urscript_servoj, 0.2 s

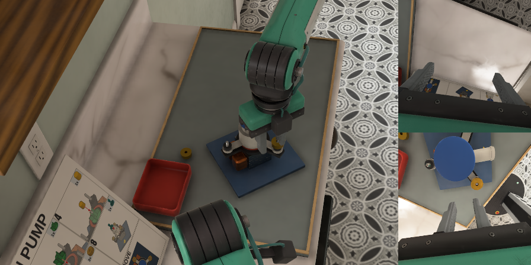R joints 98 42 -93 115 -84 89 131, 509 -153 156, 0 0 -100, -84 -54 0, 31. L joints 91 41 -77 103 -87 103 -117, 573 184 211, 0 0 -100, 0 100 0, 110. Torso joints 694. Base. Camera 495 464 980, 15 -60 -78, -99 -11 -10
servoj([1.7034, 0.7307, -1.6276, 2.0157, -1.4742, 1.5553, 2.2823]) # right
rq_move(183) # right
servoj([1.5795, 0.7097, -1.3430, 1.7989, -1.5120, 1.7955, -2.0449]) # left
rq_move(0) # left
set_torso([0.694])
set_base([0.000, 0.000, 0.0000])

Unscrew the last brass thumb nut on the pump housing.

servoj([1.7094, 0.7969, -1.6309, 2.0685, -1.4635, 1.5596, 2.5541]) # right
servoj([1.5789, 0.7085, -1.3441, 1.7967, -1.5135, 1.7952, -2.0460]) # left
set_base([0.000, 0.000, 0.0003])
